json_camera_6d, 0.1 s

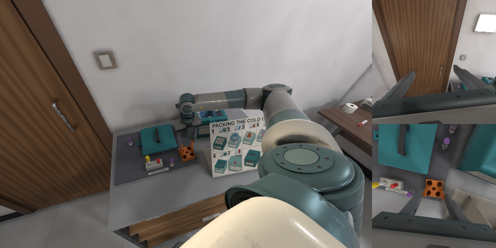R 5 100 793, 0 72 70, 93 -25 26, 71. L -607 73 -54, -29 -44 85, 92 -39 11, 128. Base. Head -40 44. Camera 1570, 0 -72 -70
{"right": {"position": [0.005, 0.100, 0.793], "rotation": [-0.358, -0.652, 0.669, 0.934, -0.249, 0.258], "gripper": 0.071}, "left": {"position": [-0.607, 0.073, -0.054], "rotation": [-0.276, -0.810, -0.517, 0.916, -0.385, 0.115], "gripper": 0.128}, "base": [0.000, 0.000, 0.000], "head": [-0.694, 0.768]}

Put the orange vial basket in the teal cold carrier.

{"right": {"position": [0.005, 0.092, 0.785], "rotation": [-0.358, -0.652, 0.669, 0.934, -0.248, 0.258], "gripper": 0.061}, "left": {"position": [-0.607, 0.073, -0.054], "rotation": [-0.275, -0.811, -0.517, 0.916, -0.385, 0.116], "gripper": 0.128}, "base": [0.000, 0.000, 0.000], "head": [-0.694, 0.768]}
